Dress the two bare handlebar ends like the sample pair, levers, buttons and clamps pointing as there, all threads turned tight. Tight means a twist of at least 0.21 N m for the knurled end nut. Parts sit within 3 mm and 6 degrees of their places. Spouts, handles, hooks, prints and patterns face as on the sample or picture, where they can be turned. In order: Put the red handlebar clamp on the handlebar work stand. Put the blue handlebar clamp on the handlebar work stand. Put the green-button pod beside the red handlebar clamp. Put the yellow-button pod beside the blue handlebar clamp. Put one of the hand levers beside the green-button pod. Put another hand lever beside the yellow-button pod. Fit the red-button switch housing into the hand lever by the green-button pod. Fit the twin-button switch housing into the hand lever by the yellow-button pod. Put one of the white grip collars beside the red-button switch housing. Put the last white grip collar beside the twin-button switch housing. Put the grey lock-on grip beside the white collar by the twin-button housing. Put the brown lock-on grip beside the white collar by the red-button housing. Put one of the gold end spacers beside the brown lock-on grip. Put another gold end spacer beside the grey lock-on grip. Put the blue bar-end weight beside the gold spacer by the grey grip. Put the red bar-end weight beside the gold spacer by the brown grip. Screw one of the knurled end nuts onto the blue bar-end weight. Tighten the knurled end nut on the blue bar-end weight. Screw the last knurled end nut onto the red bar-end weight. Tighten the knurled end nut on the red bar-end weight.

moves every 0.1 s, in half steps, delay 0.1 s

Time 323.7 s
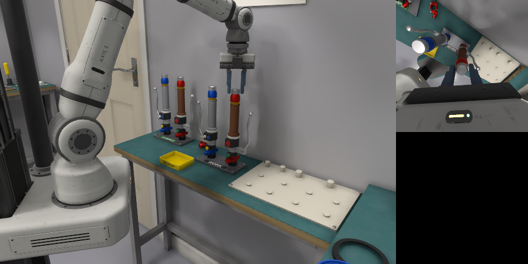C521 R531556493500600500600500502033e458473442

R500500500501382498500
R500500500502382501500
R500498500502382501500
R500500500500382500500
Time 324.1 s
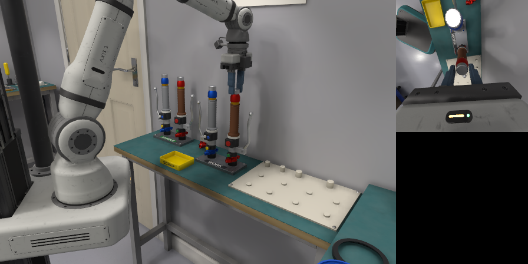C521 R531556493500600500562500578033e458473442

R500500500501382498500
R498500499503390499489
R500500500502424501500
R500500500500462500500
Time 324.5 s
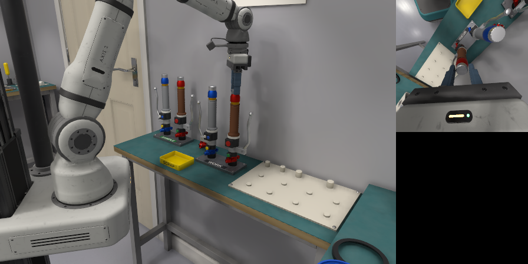C521 R531556493500600500481500598033e457473442

R500500500500486500500
R500500500500496500500
hold
R500500500500500500494
